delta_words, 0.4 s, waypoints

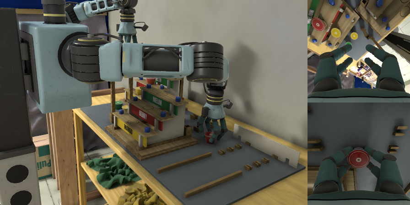R 230 443 952, 0 100 0, 54 0 -84, 25, tips 19 -21 131, 19 20 131, -19 21 131, -19 -21 131. L -109 178 1206, 0 100 0, -30 0 -96, 30, tips 18 23 131, 19 -23 131, -19 -23 131, -19 23 131. Base. Camera 477, 1 31 95, 100 -3 0

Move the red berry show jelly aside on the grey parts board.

R up 1 open 11t500491500i500509500m500508500r500492500 L right 4 down 17 near 9 cw 18 open 8t500504500i500496500m500496500r500505500 B500500500
